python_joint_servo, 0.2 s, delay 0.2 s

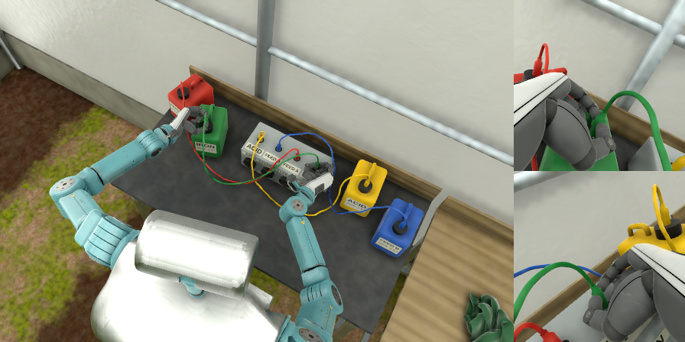R joints 39 4 -53 70 -40 -53 152, 645 -28 950, 76 52 -39, 57 -82 2, 2, tips 19 34 106, 19 58 108, 7 45 63. L joints 19 56 -29 90 48 -8 83, 578 344 988, 54 -74 -41, -81 -58 -3, 1, tips 19 -36 105, 19 -58 108, 7 -45 63. Torso joints 379. Base. Camera -94 -188 2305, 40 21 -89, 50 -86 3
right.servo_j([0.673, 0.068, -0.926, 1.214, -0.693, -0.925, 2.655])
right.gripper.move(0.002)
right.move_thumb(0.019, 0.034, 0.106)
right.move_index(0.019, 0.058, 0.108)
right.move_middle(0.007, 0.045, 0.063)
left.servo_j([0.331, 0.979, -0.504, 1.571, 0.829, -0.143, 1.451])
left.gripper.move(0.001)
left.move_thumb(0.019, -0.036, 0.105)
left.move_index(0.019, -0.058, 0.108)
left.move_middle(0.007, -0.045, 0.063)
torso.move(0.379)
base.move(0.000, 0.000, 0.000)

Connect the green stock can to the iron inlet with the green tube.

right.servo_j([0.679, 0.048, -0.931, 1.147, -0.704, -0.902, 2.666])
right.gripper.move(0.000)
right.move_thumb(0.021, 0.062, 0.087)
right.move_index(0.025, 0.032, 0.086)
right.move_middle(0.007, 0.044, 0.063)
left.servo_j([0.334, 0.955, -0.522, 1.534, 0.815, -0.134, 1.431])
left.gripper.move(0.000)
left.move_thumb(0.021, -0.061, 0.087)
left.move_index(0.025, -0.032, 0.088)
left.move_middle(0.007, -0.045, 0.062)
